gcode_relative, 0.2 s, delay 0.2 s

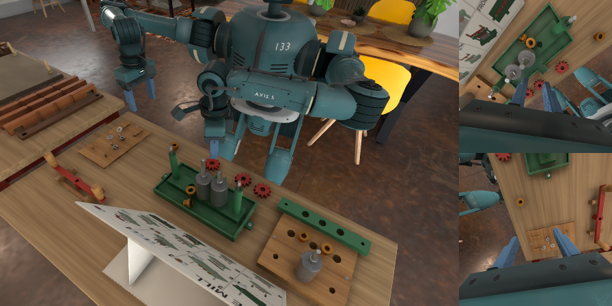R 330 -305 1016, 1 0 -100, 99 -16 1, 70. L 415 -18 1000, 0 -1 -100, -90 -43 0, 30. Base. Camera 846 181 1475, -66 -24 -72, -38 92 5

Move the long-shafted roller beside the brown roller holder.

T2 G91 G1 X13.1 Y-5.3 Z3.6 A0.1 B-0.3 C0.9 S29.9
